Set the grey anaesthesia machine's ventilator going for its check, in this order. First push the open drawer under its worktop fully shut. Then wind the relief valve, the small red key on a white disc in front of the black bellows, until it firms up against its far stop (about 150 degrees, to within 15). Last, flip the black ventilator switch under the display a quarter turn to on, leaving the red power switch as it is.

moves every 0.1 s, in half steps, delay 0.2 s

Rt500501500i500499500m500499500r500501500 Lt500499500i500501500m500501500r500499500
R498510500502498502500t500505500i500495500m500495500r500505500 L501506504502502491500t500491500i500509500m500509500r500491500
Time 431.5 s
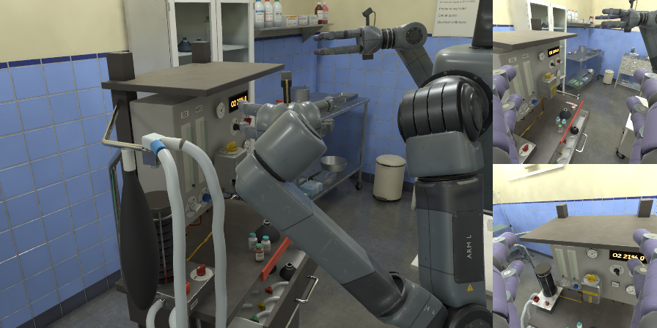C521 R556524572400507507507509599151t522413676i522587676m478587676r478413676e681606560 L518548452507507600600496494151t522588676i522412676m478412676r478588676e582625384

R496528503506496501500 L504516509504502479500t500488500i500512500m500512500r500488500
R495556505509494502500t500504500i500496500m500496500r500504500 L506530519506504458500t500489500i500511500m500511500r500489500
R493584508509490504500t500503500i500496500m500496500r500504500 L510544529509508435500t500492500i500511500m500511500r500489500
R494602509501488506500t500503500i500496500m500496500r500504500 L511550532510510420500t500495500i500511500m500511500r500489500
R498612511491490506500t500503500i500496500m500496500r500504500 L509552535508508412500t500495500i500511500m500511500r500489500
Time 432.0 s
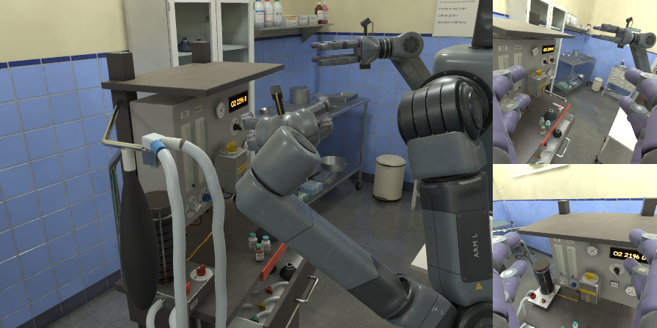C521 R554533572400505503503504600144t522418676i522581676m478581676r478419676e682611553 L519553456511501599596472490130t522575676i522425676m478425676r478575676e588625385

R502616510477494505500t500503500i500496500m500496500r500504500 L505548532505508409500t500494500i500511500m500511500r500489500
R508614509464496505500t500503500i500496500m500496500r500504500e504526381 L502544528503508407500t500493500i500511500m500511500r500489500
R511616506452496504500t500503500i500497500m500497500r500504500 L499542527503508407500t500492500i500511500m500511500r500489500
R513616503440498504500t500503500i500497500m500497500r500503500 L497540525503508407500t500492500i500512500m500512500r500489500
R515614501431500504500t500503500i500497500m500497500r500503500 L495538526501510408500t500491500i500512500m500512500r500488500
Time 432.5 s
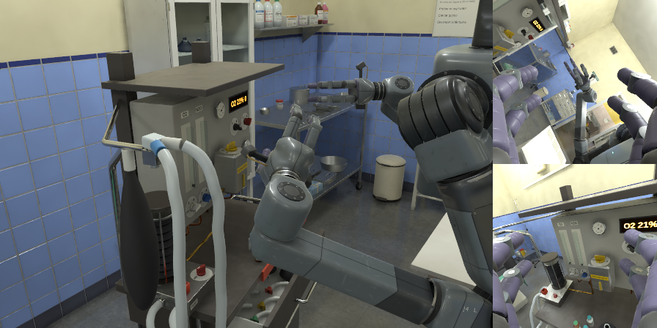C521 R555561575400499496496519598133t522423676i522575676m478575676r478425676e685623520 L520565464513485598547414481106t522566676i522441676m478441676r478559676e607620386

R516614499425500501500t500503500i500497500m500497500r500504500 L493538526501510408500t500491500i500512500m500512500r500488500
R518614496418500501500t500503500i500496500m500496500 L491538524501508408500t500491500i500512500m500512500r500488500
R519612494415500502500t500503500r500504500 L489538525503508407500t500491500i500512500m500512500r500488500
R521612492412502500500t500503500i500496500m500496500r500504500 L489538525505508407500t500489500i500512500m500512500r500488500e521474473
R522612489411504496500t500503500i500496500m500496500 L487538525505508407500t500488500i500513500m500513500r500488500
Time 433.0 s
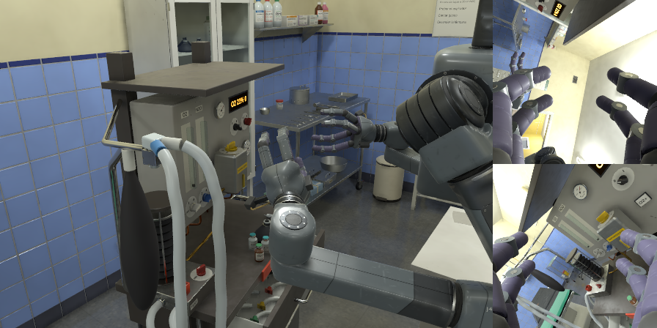C521 R559593575400493498493577563123t522428676i522571676m478571676r478430676e687622494 L518576471503475597460411478074t522552676i522459676m478459676r478542676e618614382

R522612489413504494500t500503500r500504500 L485538526507506409500t500488500i500506500m500506500r500494500
R520610488415506493500t500503500i500496500m500496500r500504500e516482470 L483538526509504408500t500487500i500506500m500506500r500494500
R520610488416508491500t500503500i500496500m500496500r500504500e518482478 L483540526509504408500t500487500
R522610489420508488500t500503500i500496500m500496500r500504500e525482491 L481542526512502410500t500497499i500507498m500507498r500493498
R520610488425510485500t500504500i500496500m500496500r500504500 L479544527514500411500t500491496i500517494m500517494r500483494
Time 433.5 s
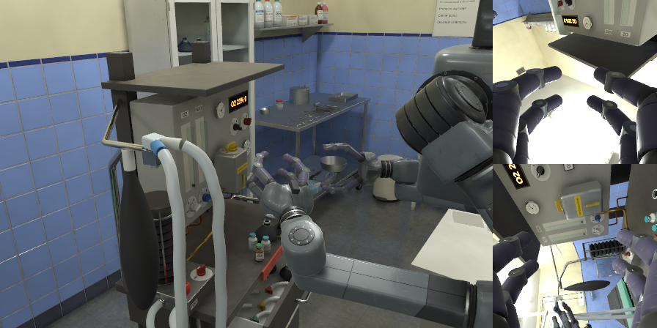C521 R566628572400499507497597474112t522433676i522565676m478565676r478436676e691616481 L513588479483473595403488480039t522531676i522474676m478474676r478527676e622608375

R520608488429512484500t500504500i500496500m500496500r500504500 L477544527515496413500t500497500i500499500m500499500r500500501
R520608490435514481500t500504500i500496500m500496500r500504500 L473546526515492413500i500495502m500495502r500505502
R520608490438514478500t500503500i500496500m500496500r500504500 L471550527517490415500
R521608492442516477500t500503500i500496500m500496500r500504500 L467552527518484419500
R519610494448518476500t500503500i500496500m500496500r500504500 L465554530514480421500
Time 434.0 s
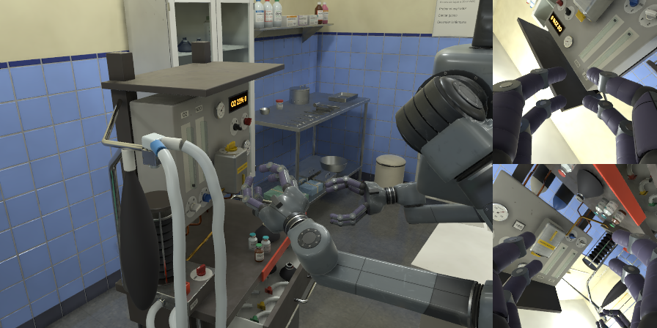C521 R572660569403520512502557418101t522439676i522559676m478559676r478442676e698612482 L506601487461483591429568482028t522524676i522478675m478478675r478523676e621605370

R517610494454518475500t500504500i500496500m500496500r500505500 L463556530511476426500
R514610497458518474500t500504500i500495500m500495500r500505500 L459560529508470431500
R510608500462518475500t500504500i500495500m500495500r500505500e508506566 L457564527501466438500
R505606505466518474500t500503500i500495500m500495500r500505500e501510571 L455564528493466446500
R500604508468518476500t500504500i500495500m500495500r500505500 L455566528484466454500e418548529
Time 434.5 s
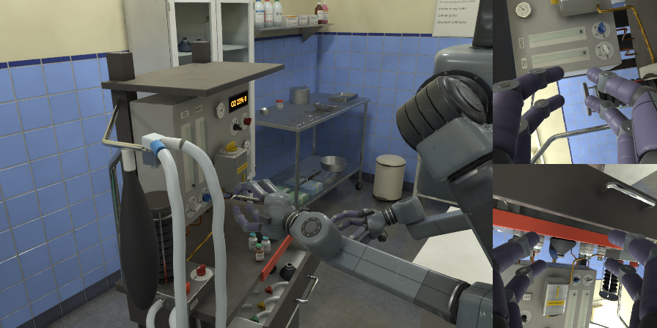C521 R577692567413547513493514401089t522444676i522553676m478553676r478448676e704611494 L494618495438509578496599485029t522524676i522476676m478476676r478525676e611608367

R490602510469520478500t500504500i500495500m500495500r500505500 L457568529474468463500e436556566
R482594514473518479500t500505500i500495500m500495500r500505500 L460568533463474469500e430558586
R473578518478514482500t500505500i500495500m500495500r500505500 L460564533455478473500
R465556520483510487500t500505500i500495500m500495500r500505500 L459562531450482476500
R460528523t500505500i500495500m500495500r500505500 L459558529448486478500
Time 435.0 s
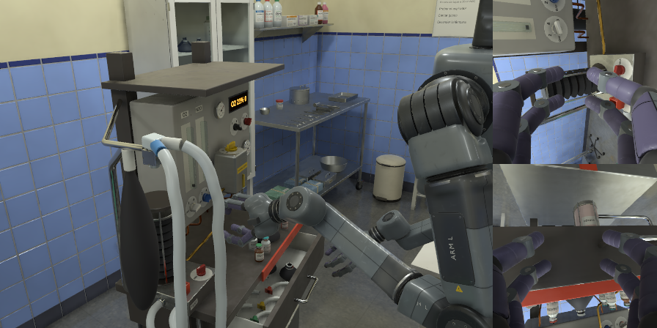C521 R574720570426566511476489404076t522451676i522546676m478546676r478455676e698616514 L482639502428548551538588470029t522524676i522476676m478476676r478525676e591622379

R454510524497502496500t500505500i500495500m500495500r500505500 L461552527446488477500
R448504523t500505500i500495500m500495500r500505500 L463548526446488477500
R434498528t500505500i500495500m500495500r500504501 L465548526448486476500
R423496532t500506500i500494500m500494500r500504501 L465548520450484474500
R419496533t500506500i500494500m500494500 L466548511454482477500
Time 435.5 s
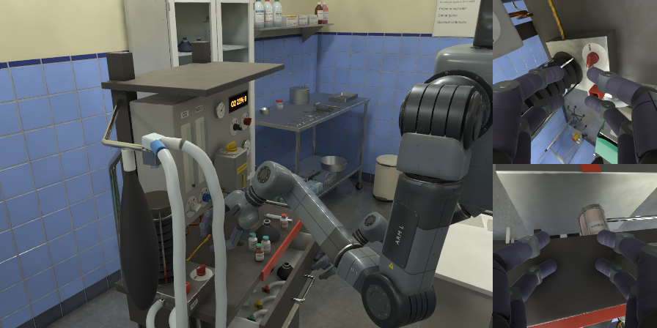C521 R564727576430570510470484406061t522459676i522539676m478539676r478463675e688620527 L472655509438578509559554440029t522524676i522476676m478476676r478525676e569630412

R418496529t500506500i500494500m500494500r500504501 L465550501466484483500
R424496526t500506500i500494500m500494500 L470550492479488488500
R435494524t500506500i500494500m500494500r500503501 L475548489491494494500
R445494520t500506500i500494500m500494500r500503501 L477540486
R452494514t500506500i500494500m500494500r500504501 L483528489500500498500
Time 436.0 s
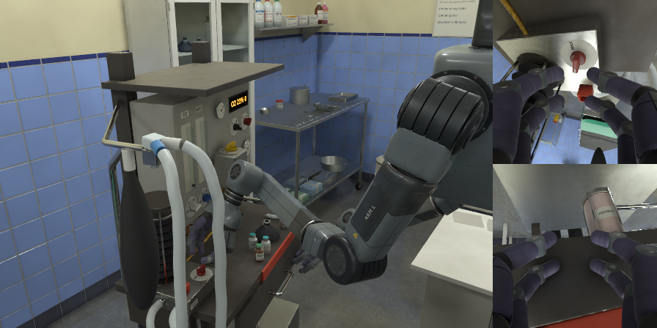C521 R547727584430571510470484406044t522467676i522531676m478531676r478467675e672623535 L464668509452584475574523436029t522524676i522476676m478476676r478525676e554625437

R457494511t500506500i500494500m500494500 L491516494
R467494509t500506500i500494500m500494500r500504501 L496508499
R466490505t500506500i500494500m500494500r500502502
Rt500506500i500494500m500494500r500501502
Rt500506500i500494500m500494500r500501502 L494502499
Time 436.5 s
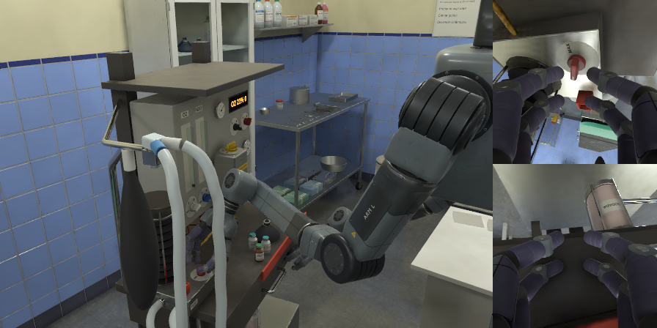C521 R540728589430571510470484406024t522478676i522521676m478521676r478473674e664624538 L461674507454585473574521436029t522524676i522476676m478476676r478525676e553624438

R465490501t500506500i500494500m500494500r500501502
Rt500506500i500494500m500494500
Rt500506500i500494500m500494500
Rt500506500i500494500m500494500
Rt500506499i500494499m500494499r500496502
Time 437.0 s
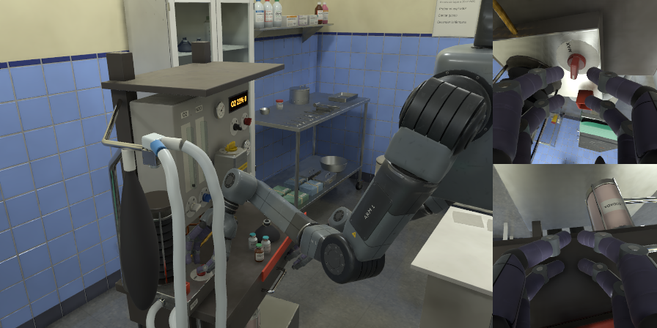C521 R540728589430571511469484406006t522487676i522512676m478512676r478474674e664624538 L461674507454585473574521437029t522524676i522476676m478476676r478525676e553624438

Rt500504498i500493497m500493497r500502501 L495506503
Rt500511494i500482491m500483491r500515497
Rt500507497i500488495m500490496r500510500
Rt500503499i500496498m500501501r500501502 L496504501
Rt500502499m500505503r500495504
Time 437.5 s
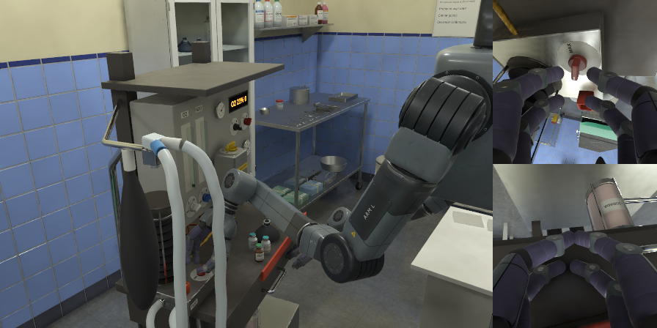C521 R539728589430571511469484406000t522493675i522507675m478498671r478481671e664624538 L460674507454585473574521437029t522524676i522476676m478476676r478525676e552624438

Rt500502499
R477488499t500501499i500498498m500504501 L496504499t500495500i500505500m500505500r500495500
R489486494t500494500i500505500m500511502r500495504 L494508499
R509484486t500486500i500514500m500519502r500495504 L493510497t500495500i500505500m500505500r500495500
R536480476t500484501i500517501m500520502e552494485 L495508497t500495500i500505500m500505500r500495500
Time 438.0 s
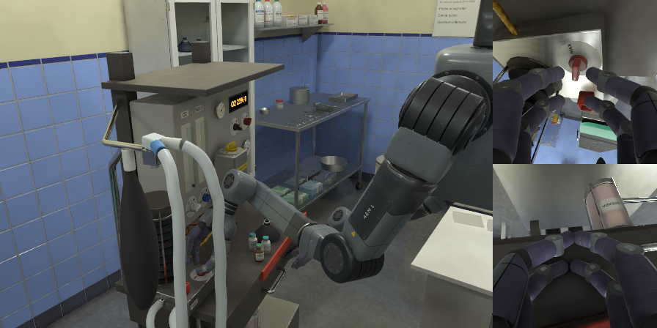C521 R540727588430571510470484406000t522491675i522508675m478503674r478480672e664624538 L460675507454585473574521436025t522522676i522478676m478478676r478523676e552624438

R559474469497502505500 L497506496t500495500i500505500m500505500r500495500
R563454470492512512500 Lt500495500i500505500m500505500r500495500
R553432479488522519500i500502500 L500504500t500498500i500505500m500505500r500495500
R532408485481532528500t500501500 Lt500501500i500505500m500505500r500495500
R515392493476540534500i500499500 Li500506500m500505500r500495500
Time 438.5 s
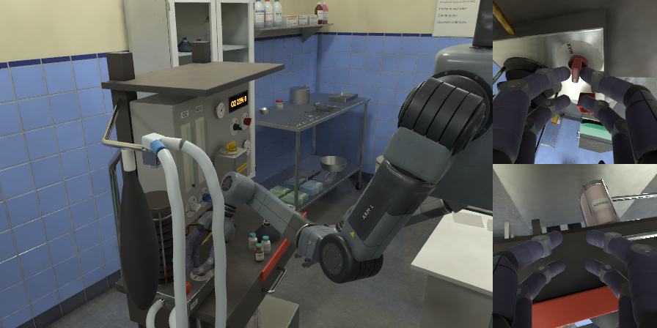C521 R552718582427567512466479408031t522475676i522525676m478524676r478476676e679622534 L459676506454585473574520436010t522515676i522485676m478485676r478515676e552624438

R502386502470542535500 L498506500i500501500m500506500r500494500
R492384512469538535500e526496439 L498506500496504499500m500505500r500494500
R483386518467536536500 L496504503487512497500t501495499i500507497m500505498r500495498
R477388525465534536500 L495504505478526490500t501487495i500520491m500516491r500484491
R472390530465528536500 L492504510469542480500t500480490i500531483m500527483r500473483
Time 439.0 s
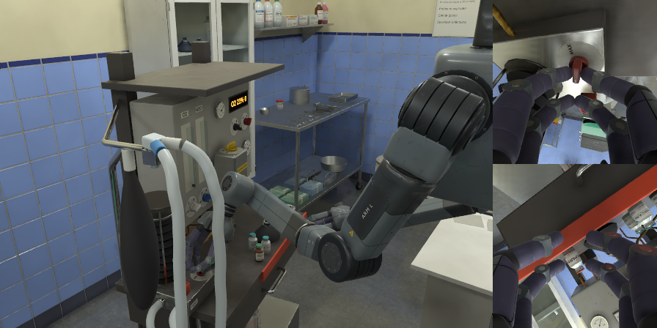C521 R553688583416548526448444435029t522476676i522524676m478525676r478476676e695618520 L459676507454584472573518434009t522516676i522488677m478492677r478509677e551623438

R466390534467524536500 L490504512466554474500t500478489i500533481m500529482r500471482
R463392536469522535500 L492506512469566470500t499477489i500532483m500529483r500471483
R461396537470518533500 L494506509477574468500i500531483
R458398535470514531500 L495508507487576468500i500530484e473500457
R456396536470512531500 L499508504494578473500t498476488i501529484
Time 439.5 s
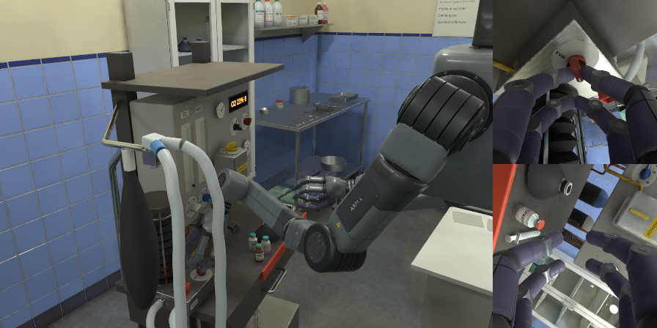C521 R545657592411529534460413471029t522476676i522524676m478525676r478476676e696617521 L456676510458586471533485407004t524515676i522492675m478494675r478507675e544620440

R454398534469510529500 L500506502502580479500
R450400535469510527500 L502506502505580483500i501529485
R448402535465508526500 L502504502504582489500i501529485
R445406538460506525500e471462598 L504504501501584494500i501529485
R439408541454506522500 L506504501498584498500t498476488i502529485
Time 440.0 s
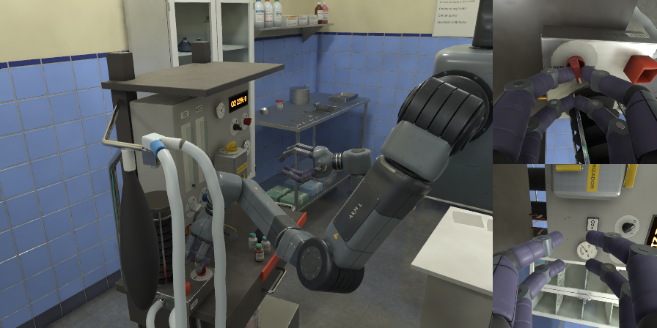C521 R532629602408515537485401504029t522476676i522524676m478525676r478476676e693613540 L457677513464593500458484411004t524515676i522492674m478494675r478507675e538621425

R437420542449504519500 L506506501493580504500t498477488i502529485
R441438539448502513500 L506506499487570507500i502530485
R444452536447502509500 L504506499485562507500i502529485
R438464535451502508500 L504508499479566508500i502529485
R429478533456502505500e432482539 L506510499471572508500t498476488i503529485
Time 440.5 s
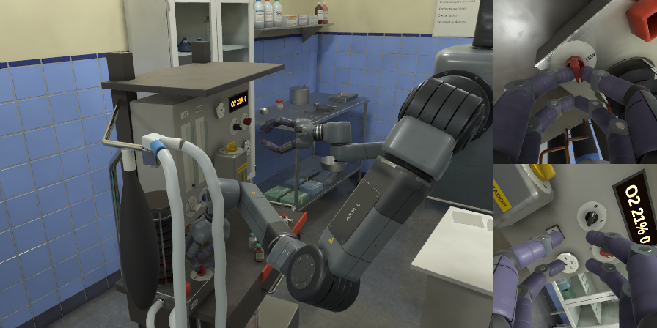C521 R515607613407516534504413550029t522476676i522524676m478525676r478476676e682600567 L460677515470594518410479461004t524515676i522492675m478494675r478507675e532617409

R432492526470500502500e433498522 L504510499466574505500i503529485
R440504517486500501500 L504510497462574502500i503529485
R457510511 L501510496462572496500i503529485
R473508508 L499508496467568489500i503530485
R486506503 L499506494473562487500t498477488i504530485
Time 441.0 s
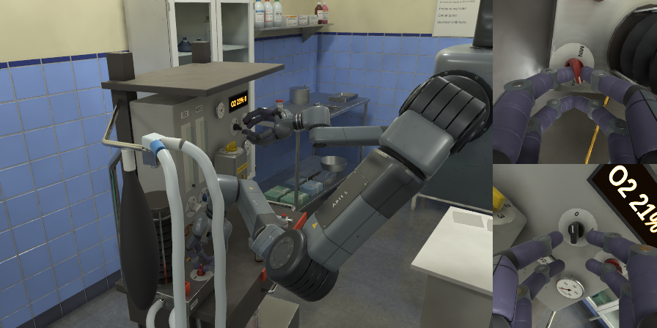C521 R498603621407521530508432573029t522476676i522524676m478525676r478476676e665595577 L464679515478597508408476531004t523514676i522491675m478494675r478507675e522610410

L499506494481554488500i504531484
L495506495490536492500i504532484
L493506495495516497500i504532483
Li504533483
Li505533483
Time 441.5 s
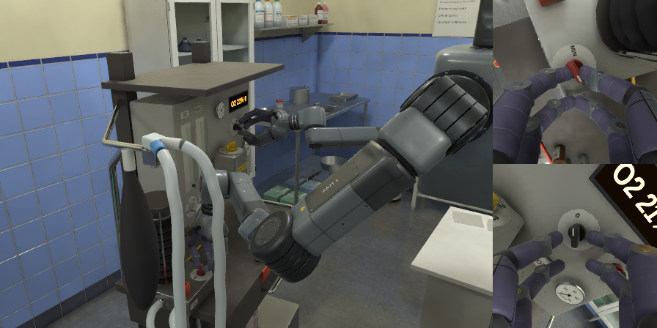C521 R496604621407521530508431572029t522476676i522524676m478525676r478476676e662596577 L466679514489599499429493570006t524514676i522489676m478494675r478507675e515604416

Li505533483
Li505533483
Li505533483
R494502501 Li506533483
Li506533483
R496502499 Li506533483
Li506533483
Li507533483
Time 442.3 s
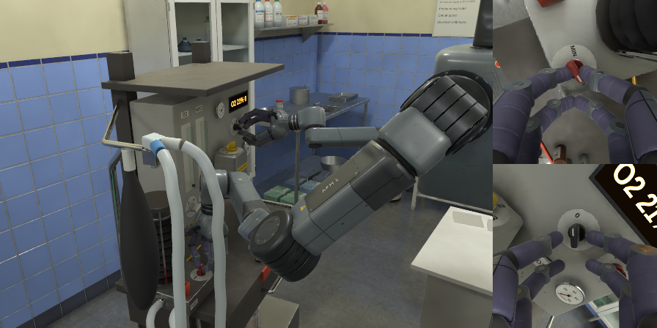C521 R496604621407521530508431572029t522476676i522524676m478525676r478476676e661596577 L466679514489599498429494570006t524514675i522489676m478494675r478507675e515604417

Rt500506500i500495500m500494500r500504501 Lt498485493i504522490m500520490r500480490
R492502502 L491506498501498504500t499496498i501506498m500505498r500495498
R488502502t500506500i500494500m500494500r500505500 L491504498503490505500t500501500i500499500m500499500r500501500
R488502502t500506500i500494500m500494500r500506500 L491498498508482507500t500503500i500498500m500498500r500502500
R490502500t500506500i500494500m500494500r500506500 L495488497510474508500t500503500i500497500m500497499r500503499e513514483
Rt500506500i500499500m500494500r500506500 L505468497510474510500t499505500i500494500m500494500r500506500
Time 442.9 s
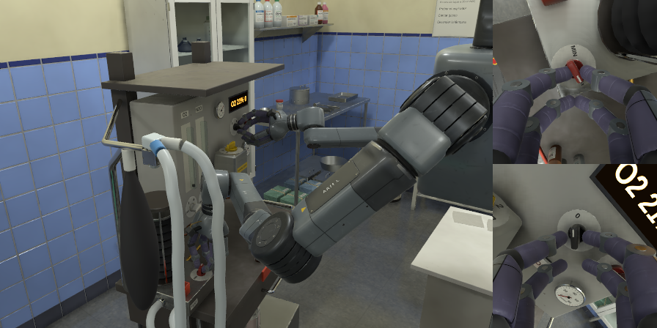C521 R495604622407521530508431572017t522483676i522519676m478519676r478480676e660596577 L465679515487599500424490565009t525515676i522487676m478492675r478509675e515604416

R493502497t500501499m500494499r500506499 L523450501508478509500t499513500i500486499m500483500r500516500
R491502498m500494500r500506500 L547442500505484505500t498517500i500482500m500478501r500522501
Rm500494500r500506500 L567442498505490503500t498512500m500482501
Rm500495500r500505500 L581448497t499505500
R491502498498500498500t500502499i500498499m500497498r500503498 L579454498r500504500
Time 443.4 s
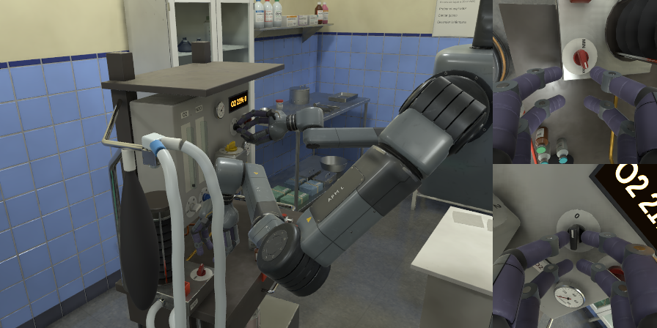C521 R494604622407520530508431572014t522485676i522518676m478510676r478489676e660597577 L472667515480598504414480546041t523531676i522471676m478474675r478526675e518607410

R491502496490502502500t500511495i500485494m500486492r500514492 L561468499m500498500
R492504493478504505500t500519491i500474488m500475485r500525485 L539482500r500501500
R492506491463506510500t500523489i500468484m500470482r500530482 L516494501
R492508489452510514500r500529483
R491508486441512519500
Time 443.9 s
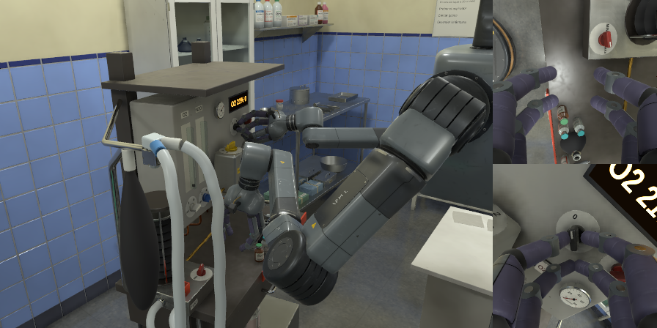C521 R494604622407521530512441580012t522487675i522517675m478506674r478493674e659598576 L489657514479598505413479545048t522534676i522466676m478467676r478533676e520609406

R490508484431514521500e485536466
R490506482425516522500e480536463
R490502482421516523500
R488500482421516525500t500518491i500467484
R490498484421516525500i500465482
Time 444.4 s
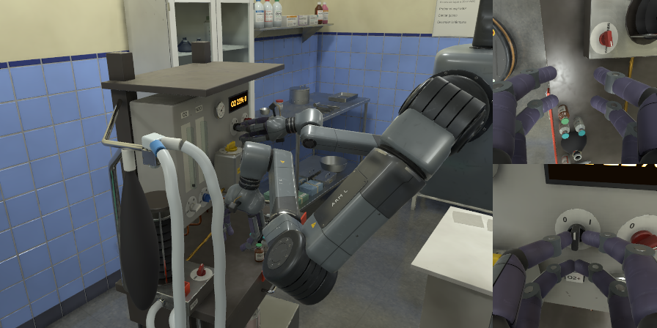C521 R493605618407521530531502595010t522490674i522518676m478506674r478493674e656608566 L489657514479598505413480546048t522534676i522466676m478467676r478533676e520608406

R490496484421516523500e461540441
R491494486421516523500e457536440
R491494488425516524500t500517491i500467483e454532438
R492494489433516520500e455524440
R492494491442512516500i500472486e450520437
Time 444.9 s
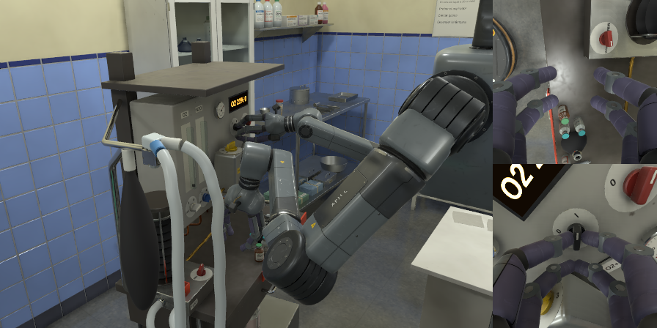C521 R491604615407521530535571560004t522491674i522514674m478506674r478493674e646620550 L489657514479598505413480546048t522534676i522466676m478467676r478533676e520609406

R492496493454510514500e445518432
R492500493464508512500e451512443
R492502493473506508500e460506455
R492504493484502503500e474502473
hold
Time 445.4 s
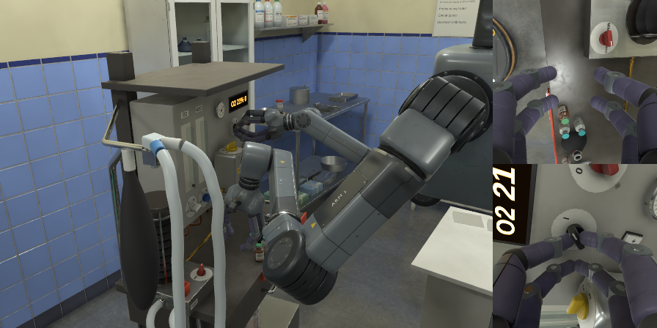C521 R491601614407520530528593523005t520491673i522515675m478506674r478493674e633625534 L489657514479598504413480546048t522534676i522466676m478467676r478533676e520609406

R495506495
hold
Ri498471485
Rt504517491i498471485
R492506493i498471485 L500498498
Ri498471485 L502498498
Ri497471485
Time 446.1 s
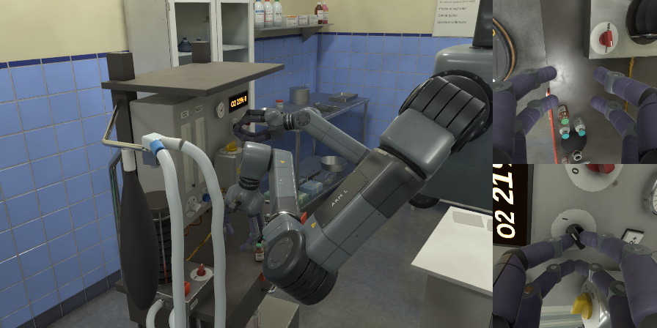C521 R491601614407520530526595518005t519491673i522515675m478506674r478493674e631625531 L489657514479598504413480546048t522534676i522466676m478467676r478533676e520609406

Ri497471485
Ri497471485
Rt502516492i497474487m500474485r500526485
R495506495498498498500t501507496i499488495m500488494r500512494
R495506495504498497500t500499500i500500501m500501500r500500501
R499508494513496493500t500498500i500502500m500502500r500498500
R503506493523494491500t500497500i500503500m500502500r500497500
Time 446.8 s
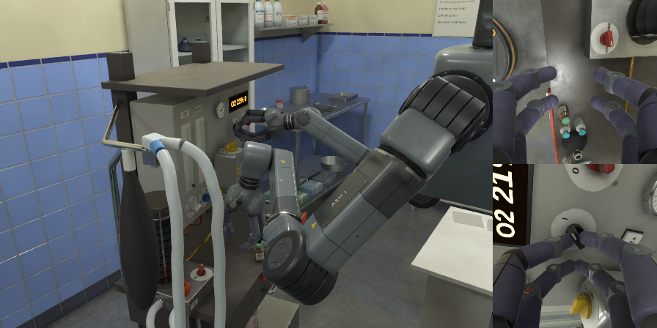C521 R491601614407520530527595518005t519491674i522515675m478506674r478492674e631625531 L489657514479598504413480546048t522534676i522466676m478467676r478533676e520608406

R517502494525494491500t500497500i500503499m500503499r500497499
R537496492523494493500t501490501i500509500m500514500r500488500
R556490484519494494500t502481502i500518500m500523501r500479501e566504511
R569486477513496495500t502483502i500515501m500521502r500480502e572506503 L502498500
R575482476508498498500i500507500r500487501e574506493
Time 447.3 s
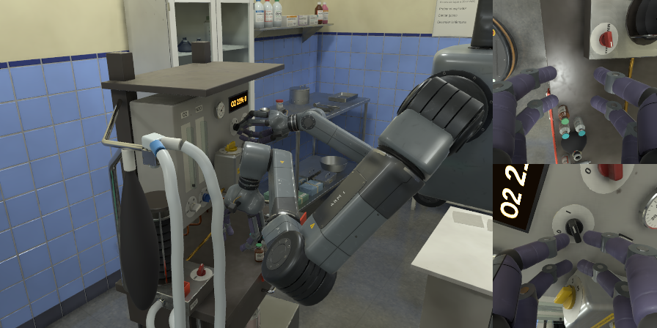C521 R496602612407521530532586539022t520482674i522523675m478516674r478484675e639626534 L489657514480598505413480546048t522534676i522466676m478467676r478533676e520608406

R575482476t501496500i500501500
R563486481
R544490487m500501500r500499500
R523494493t500499500m500501500
hold
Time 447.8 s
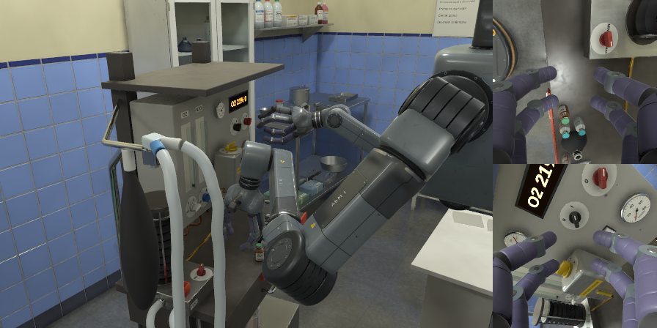C521 R515598606407521530533583544048t522467676i522534676m478533676r478467676e658627531 L489657514479598505413480546048t522534676i522466676m478467676r478533676e520608406

hold
R500500500
hold
hold
hold
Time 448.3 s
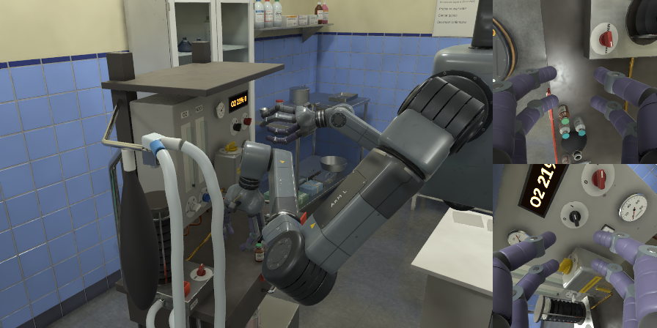C521 R517597605407521530533583544048t522466676i522534676m478533676r478467676e660627530 L489657514479598505413480546048t522534676i522466676m478467676r478533676e520609406

hold
hold
hold
hold
hold
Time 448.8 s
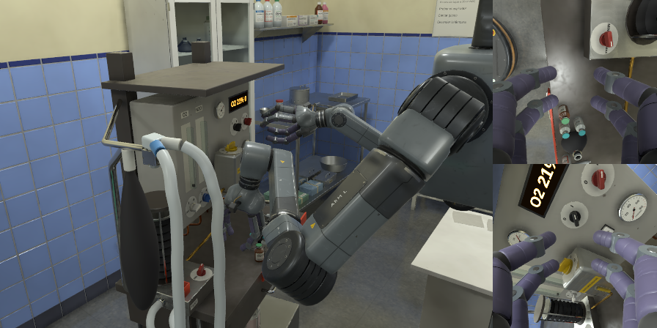C521 R517597605407521530533583544048t522466676i522534676m478533676r478467676e660627530 L489657514479598505413480546048t522534676i522466676m478467676r478533676e520609406

hold
hold
hold
hold
hold
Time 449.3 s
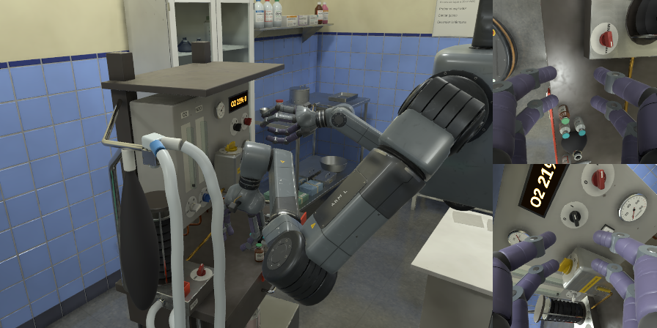C521 R517597605407521530533583544048t522466676i522534676m478533676r478467676e660627530 L489657514479598505413480546048t522534676i522466676m478467676r478533676e520609406

done
